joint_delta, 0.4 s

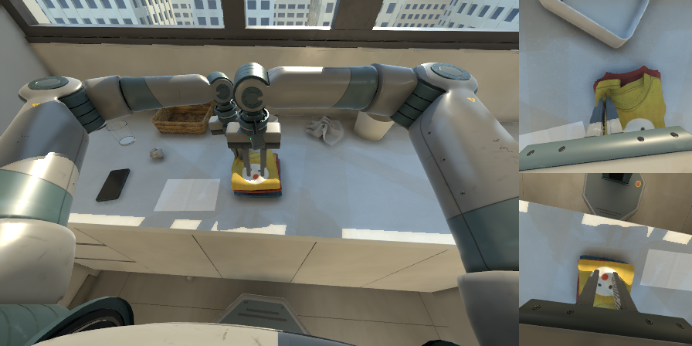R joints 98 10 -87 108 94 -92 94, 499 58 127, 7 0 -100, -8 100 -1, 31. L joints 95 34 -97 97 97 -80 -114, 633 141 64, 0 -13 -99, 9 -99 13, 6. Torso joints 669. Base. Head 6 47. Camera 135 9 523, 67 7 -74, 10 -99 0

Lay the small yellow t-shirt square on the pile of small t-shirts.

L513499510493513483495499 B500500500
